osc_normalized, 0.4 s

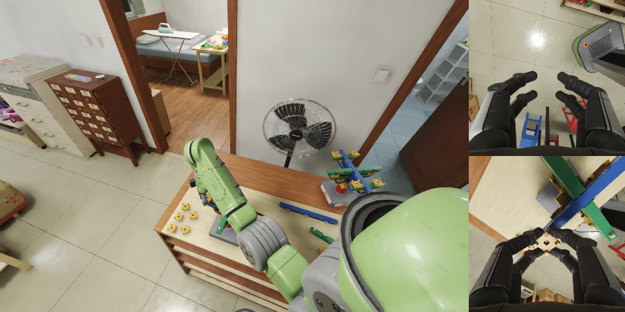R 529 -112 1031, -1 1 -100, -100 -1 1, 9, tips 19 -12 146, 18 12 146, -18 12 146, -18 -13 146. L 328 499 1045, 0 0 -100, -55 -84 0, 31, tips 18 24 146, 18 -23 146, -18 -24 147, -18 24 146. Base. Head -25 45. Camera 107 -33 1678, 64 -30 -70, -42 -91 0

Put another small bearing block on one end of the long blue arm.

[0.001, -0.003, -0.093, -0.008, 0.000, -0.004, 1.00, -0.004, -0.007, 0.004, 0.006, -0.005, -0.004, 0.006, 0.001, 0.001, 0.006, -0.004, -0.002, 0.000, 0.000, 0.000, 0.000, 0.000, 0.000, 0.50, 0.000, 0.000, 0.000, 0.000, 0.000, 0.000, 0.000, 0.000, 0.000, 0.000, 0.000, 0.000, 0.000, 0.000, 0.000, 0.000, 0.000]
